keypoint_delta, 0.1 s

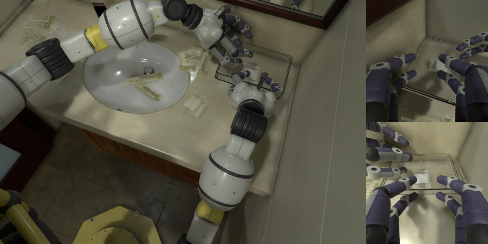R 303 816 538, 31 55 78, 93 0 -37, 59, tips 29 -42 234, 29 42 234, -29 43 235, -29 -43 235. L 263 782 694, 84 53 -8, -9 0 -100, 70, tips 29 48 235, 29 -48 235, -29 -48 235, -29 47 234. Camera 1682, 2 91 41, 100 -2 0

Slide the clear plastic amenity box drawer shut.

R502500504500500500500500500t500500500i500500500m500500500r500500500 L501505499499502504498502495t500500500i500500500m500501500r500504501
